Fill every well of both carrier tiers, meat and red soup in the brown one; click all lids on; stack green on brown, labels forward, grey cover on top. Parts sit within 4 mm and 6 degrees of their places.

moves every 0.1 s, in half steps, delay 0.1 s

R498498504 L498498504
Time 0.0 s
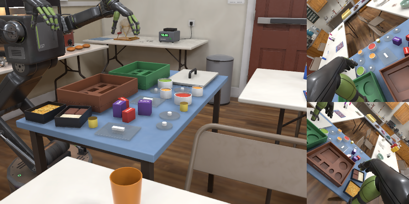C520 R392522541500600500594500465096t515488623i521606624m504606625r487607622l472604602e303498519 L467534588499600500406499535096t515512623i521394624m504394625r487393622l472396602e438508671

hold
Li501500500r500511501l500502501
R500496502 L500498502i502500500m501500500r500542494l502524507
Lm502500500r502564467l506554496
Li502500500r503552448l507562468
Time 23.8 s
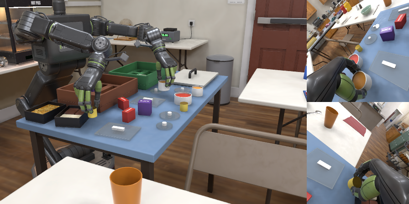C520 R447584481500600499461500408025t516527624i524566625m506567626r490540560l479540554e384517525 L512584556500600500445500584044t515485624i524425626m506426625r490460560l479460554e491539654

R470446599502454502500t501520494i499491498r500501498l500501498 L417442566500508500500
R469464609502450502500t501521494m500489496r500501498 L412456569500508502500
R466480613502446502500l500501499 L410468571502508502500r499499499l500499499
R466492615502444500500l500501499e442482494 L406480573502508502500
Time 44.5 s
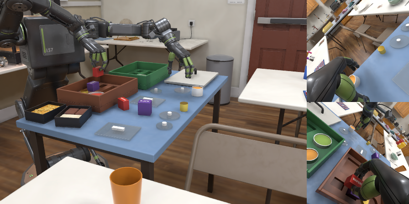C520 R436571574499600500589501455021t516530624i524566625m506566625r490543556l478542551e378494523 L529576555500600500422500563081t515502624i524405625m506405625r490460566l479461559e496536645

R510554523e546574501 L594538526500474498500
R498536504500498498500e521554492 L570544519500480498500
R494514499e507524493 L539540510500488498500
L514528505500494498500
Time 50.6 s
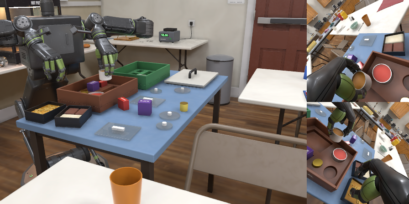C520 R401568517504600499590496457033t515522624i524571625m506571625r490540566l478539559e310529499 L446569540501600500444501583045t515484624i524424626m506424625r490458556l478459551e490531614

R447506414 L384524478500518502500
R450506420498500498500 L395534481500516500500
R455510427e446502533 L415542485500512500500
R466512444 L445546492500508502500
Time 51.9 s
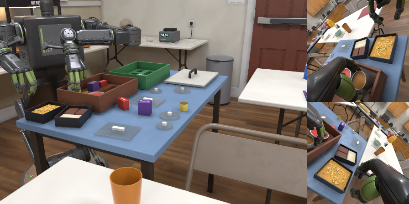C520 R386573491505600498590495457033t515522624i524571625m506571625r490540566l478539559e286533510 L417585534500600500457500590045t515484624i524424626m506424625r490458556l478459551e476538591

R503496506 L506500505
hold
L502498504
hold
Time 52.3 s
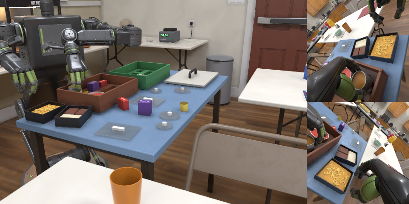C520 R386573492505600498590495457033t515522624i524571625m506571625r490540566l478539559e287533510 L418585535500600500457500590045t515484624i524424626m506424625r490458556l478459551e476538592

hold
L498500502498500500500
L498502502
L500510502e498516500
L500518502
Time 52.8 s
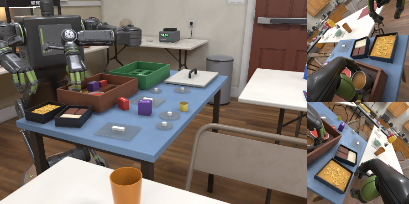C520 R386573492505600498590495457033t515522624i524571625m506571625r490540566l478539559e287533510 L417585535500600499457501590045t515484624i524424626m506424625r490458556l478459551e476539592

L502526502
L500528502
L500518502
L500504502t503479496i498511498r500499499
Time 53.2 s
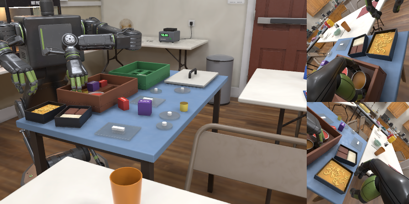C520 R386573492505600498590495457033t515522624i524571625m506571625r490540566l478539559e287533510 L417591535500600499457500590045t515484624i524424626m506424625r490458556l478459551e476543592

hold
hold
hold
hold
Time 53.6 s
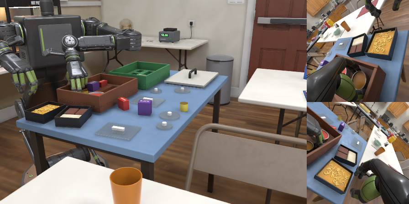C520 R386573492505600498590495457033t515522624i524571625m506571625r490540566l478539559e287533510 L417592535500600499457501590045t516484624i524424626m506424625r490457556l478458551e476543592

hold
L500498504
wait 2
Rt500494500i500506500m500506500 L500496502t501484498i499508499m500508498
Rt500482500i500517500m500518500 Lt500495500i500503500m500503500
Rt500471500i500528500m500529500 L500494502t500501500i500499500m500499500
Rt500472499i499524500m500529500 Lt500503500i500497500m500497500
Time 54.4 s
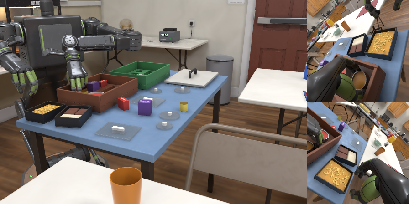C520 R386573492505600498590495457046t515517625i524578626m506577626r490540566l478539559e287533510 L417592535500600499457501590046t516485625i524424626m506424626r490457556l478458551e476543592

L500492502t500504500i500495500m500495500
Ri500507498m500508499 L500488502t500506500i500492500m500492500r500502504l500501502
L502472502t499503500i500495500m500495500r500501504l500502505
R502496504 L508456501500498500500r500502507l500501504
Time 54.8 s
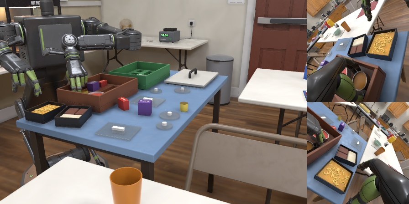C520 R386573492505600498590495457096t515489623i523602625m506606626r490540566l478539559e287533510 L417590535500600499457501590055t516489625i524419626m506419626r490458556l478459552e476542592

R511490511t500499500 L529440493500490500500t499499500
R524486521 L554432481500480500500r500500504l501500502
R539500534 L579440472500472500500r500500502
R546524543 L596454466500466500500r500500502
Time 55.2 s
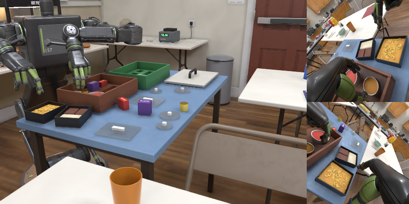C520 R389572494505600498590495457096t515488623i524601626m506606625r490540566l478539559e289532508 L423579532500600499450501586059t515490625i524416626m506416626r490460563l478460556e478535593

R540548538 L602468462500464500500r500500502l500500502
R527558527 L605476461498462500500r500500502
R512552515 L605484459498462500500e504500504
R503538506 L607490461500462500500
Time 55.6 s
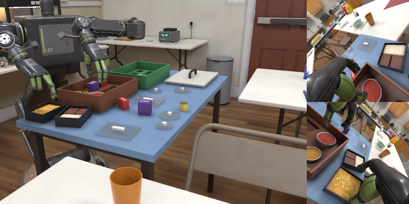C520 R397581501505600498590495457096t515488623i524601626m506606625r490540566l478539559e297535504 L445572523500600500429500570059t515490625i524416626m506416626r490459566l478460558e481531597

R502518504 L607500461500462498500l501501501
L607506459498462498500
L607514461498462500500
L604520463498464500500
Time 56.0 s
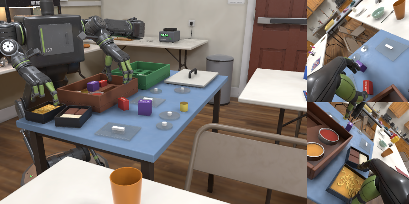C520 R398586501505600498590495457096t515488623i524601626m506606625r490540566l478539559e297537503 L469572514500600500412499547059t515490625i524416626m506416626r490460566l479461559e479531596

L592534465498468498500
L575544472498472498500
L548544481498482498500
L523536492498492498500
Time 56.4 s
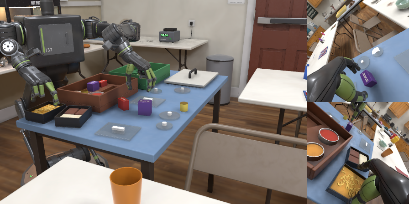C520 R398586501505600498590495457096t515488623i524601626m506606625r490540566l478539559e297537503 L489579506499600500403499523059t515490625i524416626m506416626r490460566l479461560e474533589

L506520499
L502506502
L500500502
hold
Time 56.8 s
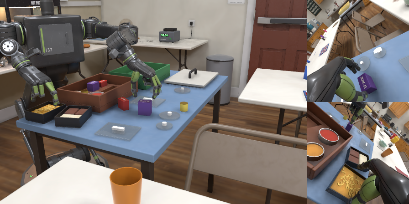C520 R398586501505600498590495457096t515488623i524601626m506606625r490540566l478539559e297537503 L492584505500600500402500520059t515490625i524416626m506416626r490460566l479461560e472535588

hold
hold
R502510498498502500500 L500514504
R504524496 L500530504
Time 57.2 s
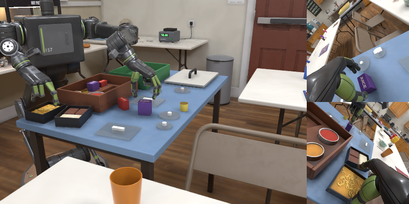C520 R398586501505600498590495457096t515488623i524601626m506606625r490540566l478539559e297537503 L492585504500600500402500520059t515490625i524416626m506416626r490460566l479461560e472535588

R504530498 L500536504
R502528502 L500530502
R500516504 L500518502
R500504504
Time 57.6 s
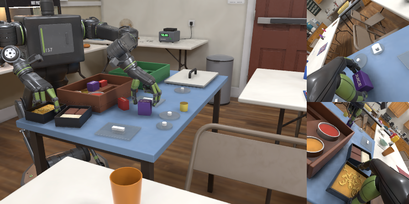C520 R398593500505600498590494456096t515488623i524602626m506606625r490540566l478539559e298539503 L492592505500600500402500520059t515490625i524416626m506416626r490460566l479461560e472539588

Ri500505498
hold
Ri500506498
hold
R500498502i500504499
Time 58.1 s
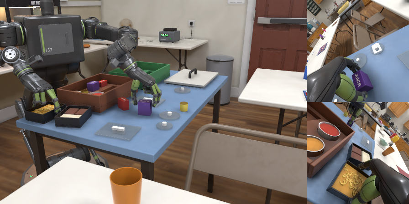C520 R398593500505600498590494456096t515488623i523605625m506606625r490540566l478539559e298539503 L492592505500600500402500520059t515490625i524416626m506416626r490460566l479461560e472539588

R500498502i501500500
Ri500498501
hold
hold
Rt500505501i500495501m500495500 Lt500495500i500504500m500505500
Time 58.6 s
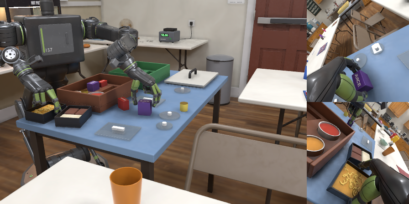C520 R398593500505600498590494456096t515488623i524606624m506606625r490540566l478539559e298539503 L492592505500600500402500520059t515490625i524416626m506416626r490460566l479461560e472539588

Ri500495501
Ri500496500m500495500 Li500504500m500505500
Ri500503499m500495500 Lt500496500i500505500m500506500
Rm500495500 Lt500496500i500505500m500506500
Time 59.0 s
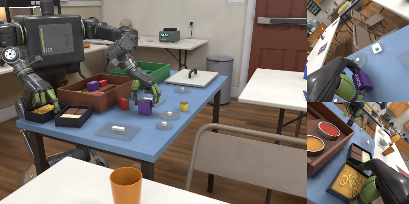C520 R398593500505600497590494456094t515491624i523600626m506601625r490540566l478539559e298539503 L492592505500600500402500520050t515486625i524420626m506421626r490460566l479461560e472539588

Rm500495500 Lt500496500i500505500m500506500
Rm500495500 Lt500501500m500500499
R500498502t500510502i500499500m500497500 Lt501487498i499506499m500507498r500500498l500500499
Rt500524503i500493502m500490500r500500498l501500498 Lt502474494i499512497m500512495r500500497l500500497
Rt501537502i499486503m500484500r500500497 Lt503464490i498517496m499517495l501500497
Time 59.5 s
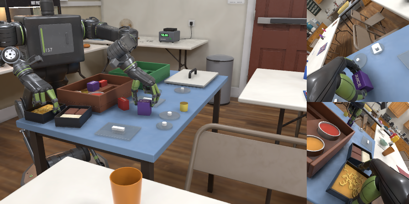C520 R398593500505600497590494456092t515492624i523601626m506597625r490540566l478539559e298539503 L492592505500600500402500520046t515485625i524424626m506424625r490460566l479461559e472539588

R500494502t501540500i499485503m500481499l501500497 L500494504r500500497
R502472502i499485503r500500497 L501474506500498500500t502465490i498518496m499518495r500500497l501499497
R506444505i499484503r500500497l500500498 L505450515500496500500m500518494
R514412516t501537500m500480499l500500498 L516430542500492500500r500500497
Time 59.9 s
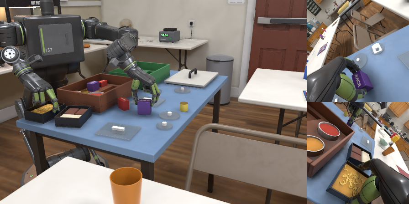C520 R398591500505600498590495456088t515496625i523600626m506597625r490540563l479540556e298539503 L492591505500600500402500519043t516483624i523425625m506425625r490460562l479461556e472538588

R527392531500502500500r500500497l500501498 L527424571500486500500r500500497l500500498
R549392553500506500500e567458473 L537432594500480500500e550478563
R563406569500508502500r500501497l500501498e596450470 L541446607500476500500t503465489r500499497l500500498e553490572
R574426580498508502500e621448474 L547458613502474502500
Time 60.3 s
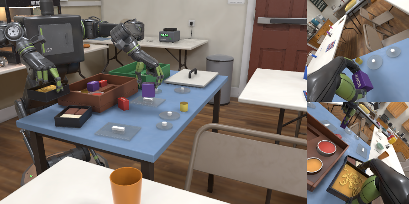C520 R404571506505600498589494454088t515496625i523600626m506597625r490540559l479540554e306532500 L497576518501600500400501510043t515483625i524425625m507425625r490460559l479460553e481532598

R582440585498508500500e632452483 L546466615502474502500e544478585
R583456591500508500500m499480498r500501498l500501498e643456497 L544472617500474500500r500499499l500499499e535458588
R585468595500510500500e647458513 L544478619500474500500e531448594
R587478595498510500500e648462527 L546482621502474502500e521454593
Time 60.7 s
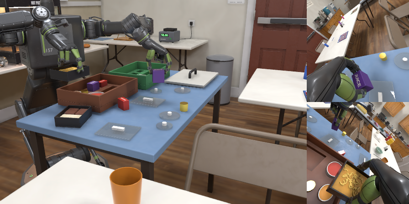C520 R421559524504600497586495449088t515496625i523600626m506597625r490541557l478541552e334521496 L507569542501600500400501490043t515483624i524425625m507425625r490459557l479460552e491527617

R587488595498510498500r499502499e642470543 L546486621502474502500r499499499l500499500e514466594
R587502595500510498500e635480554 L546490619502474500500e511486592
R585512593500508498500 L544494617502474500500e507500587
R578526586498508500500 L543498611500474500500
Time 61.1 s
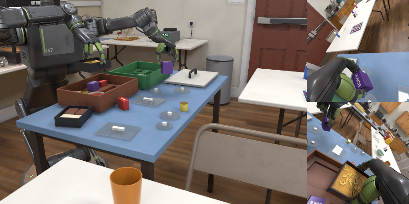C520 R438556542504600497582495443088t515496625i523600626m506597625r490543556l478542551e365514505 L516566565500600500404500474043t515483624i524425625m507425625r490458556l478459551e495520638

R565540575498508500500 L538500602500476500500
R541544548 L526504577502482500500
R518540524 L515506548502488500500
R504522504 L504502521
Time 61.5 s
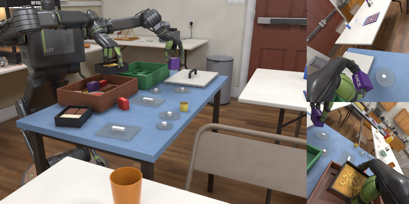C520 R456565561503600496579495438088t515496625i523600626m506597625r490543556l478542551e386516518 L527567590500600500411500455043t515483624i524425625m507425625r490458556l478458551e495522654

R498504500
R496496500500500498500
hold
hold
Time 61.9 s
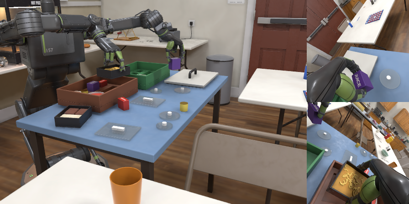C520 R456568562504600496578494438088t515496625i523600626m506597625r490543556l478542551e387518519 L528567592500600500412500453043t515483624i524425625m507425625r490458556l478458551e495523656

hold
R496496500 L496496500
R494496497 L494496499
hold
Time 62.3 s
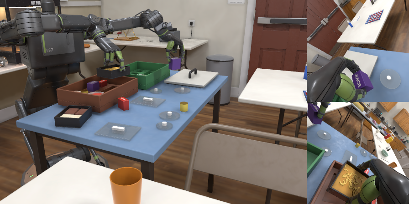C520 R456568562504600496578494438088t515496625i523600626m506597625r490543556l478542551e387518518 L528567592500600501412500453043t515483624i524425625m507425625r490458556l478458551e495523656

hold
Rt500536500i500484503
hold
B500502501
B498509504
B495520510
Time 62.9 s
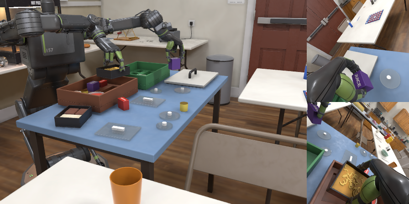C520 R456568561504600496579494438088t515496625i523600626m506597625r490543556l478542551e387518518 L528567593500600501412500453043t515483624i524425625m507425625r490458556l478458551e495523657

L501498506 B492530515
B491539519
B489546522
B487551525
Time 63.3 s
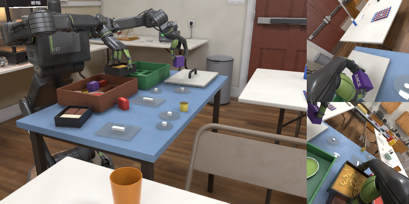C520 R465568575505600497581494442088t514496625i523600626m506597625r490543556l478542551e398518529 L536567609500600501414501450043t515483624i524425625m507425625r490458556l478458551e500523672

B486553526
B486554526
B487554526
B488551525
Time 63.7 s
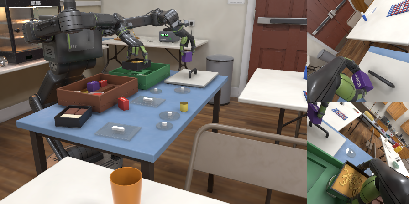C520 R482568603505600497585494448088t514496625i524600626m506597625r490543556l478542551e419518551 L550567642500600500418500443043t515483624i524425625m507425625r490458556l478458551e509523702

B489545523
B490539519
B492531515
B495521510
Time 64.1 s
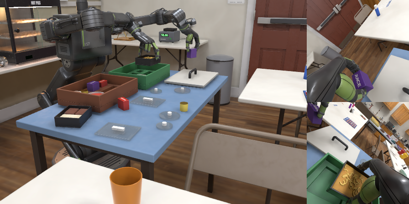C520 R496568628505600497589494454088t514496625i524600626m506597625r490543556l478542551e435518571 L560567671500600500422500437043t515483624i524425625m507425625r490458556l478458551e515523728

B498510505
hold
hold
hold
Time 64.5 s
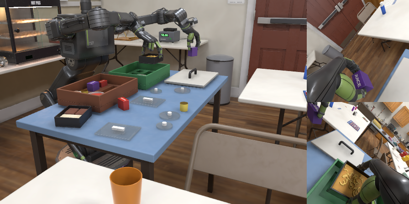C520 R499568634505600497590494456088t514496625i524600626m506597625r490543556l478542551e439518577 L562567680500600500423500436043t515483624i524425625m507425625r490458556l478458551e517523735

hold
hold
Rt502536500i499483503
L496496498
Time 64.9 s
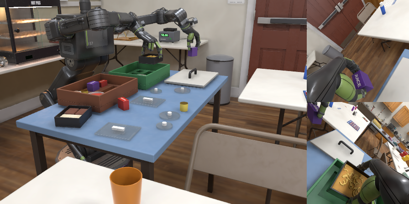C520 R499568634505600497590494456088t514496625i524600626m506597625r490543556l478542551e439518578 L562567679500600500423500436043t515483624i524425625m507425625r490458556l478458551e517523735

hold
hold
R498498502
R498508504502500500500
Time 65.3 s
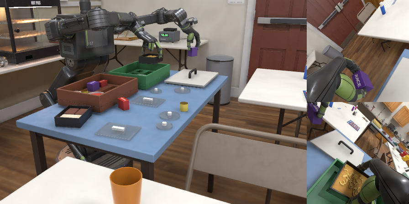C520 R499568634505600497590494456088t515495625i523599626m506597625r490543556l478542551e439518578 L562567679500600501423500436043t515483624i524425625m507425625r490458556l478458551e517523735

R495522506502502500500
R494538503
R496546502502500498500
R496538500
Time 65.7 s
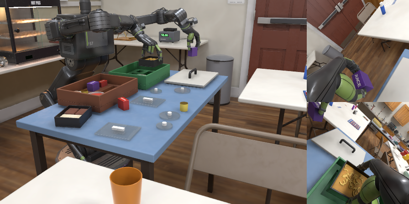C520 R498574635505600498589495455088t515495625i523599626m506597625r490543556l478542551e440521578 L562567679500600501423500436043t515483624i524425625m507425625r490458556l478458551e517523735

R496526498500500500500
R498512500
hold
hold
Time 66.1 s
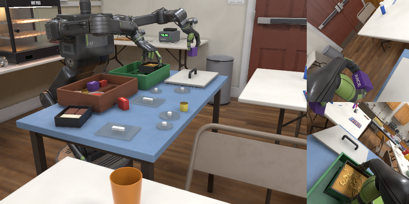C520 R498581635505600499589495455088t515495625i523599626m506597625r490543556l478542551e441525578 L562567679500600501423500436043t515483624i524425625m507425625r490458556l478458551e517523735

hold
R496496498496500498500e504508504
R496496498492500495500e505512507
R496500498490500495500e507514509
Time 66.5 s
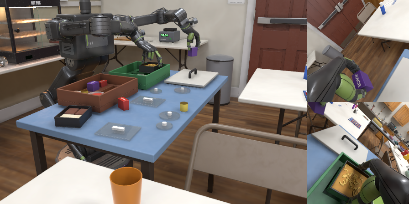C520 R498581635506600497589493455088t515495625i523599626m506597625r490543556l478542551e441525578 L562567679500600501423500436043t515483624i524425625m507425625r490458556l478458551e517523735

R496506498490500495500e506520505
R494516499
R496520502e504534502
R498512502e502534500
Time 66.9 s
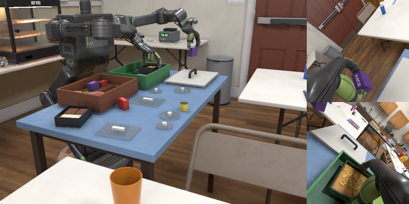C520 R498584634509599492589489456088t515495625i523599626m506597625r490543556l478542551e442529579 L562567679500600501423500436043t515483624i524425625m507425625r490458556l478458551e517523735

R496504502e502522502
R493500507
R493498513
R495500510502500500500
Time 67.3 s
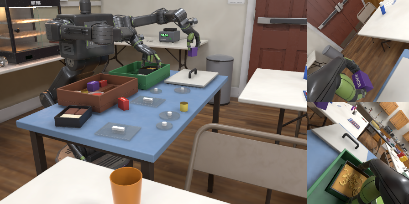C520 R498585635509599492589489455088t515495625i523599626m506597625r490543556l478542551e442534579 L562567679500600501423500436043t515483624i524425625m507425625r490458556l478458551e517523735

R496506502506500503500
R499518494510500505500
R499526490512500505500e491508487
R499518492
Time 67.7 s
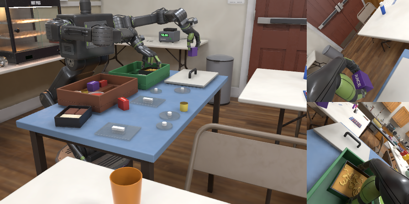C520 R498589635506600496589493455088t515495625i523599626m506597625r490543556l478542551e442536579 L562567679500600501423500436043t515483624i524425625m507425625r490458556l478458551e517523735

R498504496
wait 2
Rt500527501i499488502m500485499
Rt500509501i500496501m500495500
R498496500t500499500i500501500m500501500
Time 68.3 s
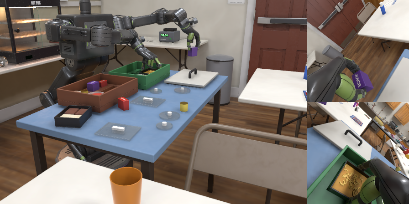C520 R498590635505600498589495455088t515495625i523599626m506597625r490543556l478542551e441536577 L562567679500600500423500436043t515483624i524425625m507425625r490458556l478458551e517523735

R498494500t500497500i500502499m500503500
R498490500m500503500
R496486500
R496468498
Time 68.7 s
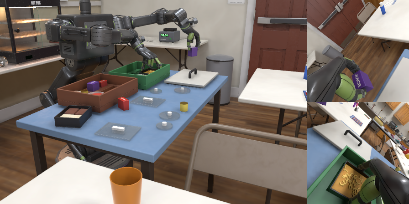C520 R498590635505600498589494455093t515491624i523600626m506599626r490543556l478542551e441536577 L562567679500600501423500436043t515483624i524425625m507425625r490458556l478458551e517523735

R497448488500502500500i500503499m500502500
R500430458500504502500
R502424426502508502500t500499500i501503499m500504500r500499502l500499501 L494496497
R503434398502510502500i501504499r501496503l501497503 L477488490
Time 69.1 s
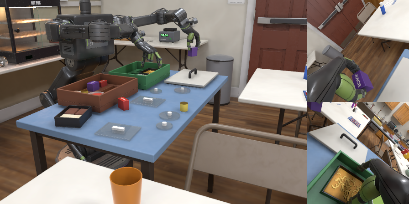C520 R498580631505600498588495453093t515491624i523598627m506601626r490543556l478542551e439530575 L562567679500600500423500436043t515483624i524425625m507425625r490458556l478458551e517523735

R502450382500512502500i501505499r500499505l500499504 L452480477e501482492
R503464376500512500500r500499504l500499503 L423480464e500460482
R505474374502512500500i500503499r500500507l501500506 L398484451e497440472
R503482370502512502500i500503499r500499505 L385490446e494428457
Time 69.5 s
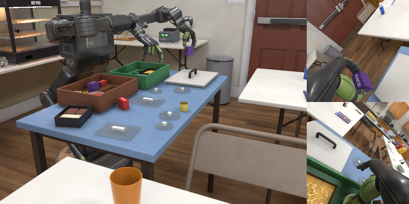C520 R500568607504600498584496446096t515491624i524601626m506604626r490541560l478540554e426524562 L553565675500600500423500436043t515483624i524425625m507425625r490458556l478458551e517519733

R503486370500512502500r500500504 L381492446t504465489i499517496m498518494e490418443
R505490370500514500500 L379496445500500502500e483412430
R505498370500514500500r500500501 L379498445e474414417
R503502370500512502500 L385502448e473432411
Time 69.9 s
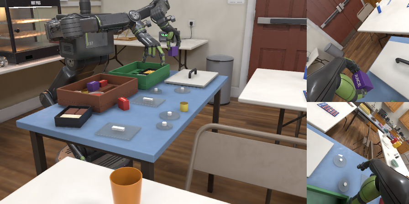C520 R501566578502600499579498438096t515491624i523602626m506604626r490540566l479539559e415524553 L528564663501600500423501436043t516483624i524425625m505425625r490458556l478458551e515502721

R503506372500512502500 L394504451e479456411
R503512372500514500500 L418508461
R505520374498514500500 L444510474498500502500
R505528376498512500500 L471508489
